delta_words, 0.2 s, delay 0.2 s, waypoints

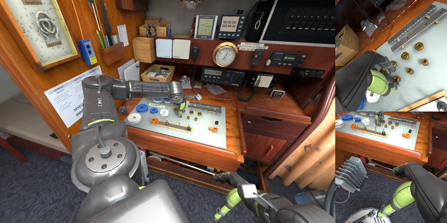R 155 467 165, -51 86 5, 29 12 95, 96, tips 15 -12 123, 21 106 124, 4 106 125, -13 107 122, -28 104 102. L 78 485 600, 0 100 0, -31 0 -95, 25, tips 15 -27 124, 23 -66 126, 6 -67 125, -10 -40 66, -22 -39 60. Base. Head 59 38. Camera 530, 0 62 78, 100 0 0

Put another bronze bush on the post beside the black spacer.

R tipaway 0 L left 2 down 8 near 2 tipaway 0 close 1t500500500m500500500r500499499l500500500 B500500500
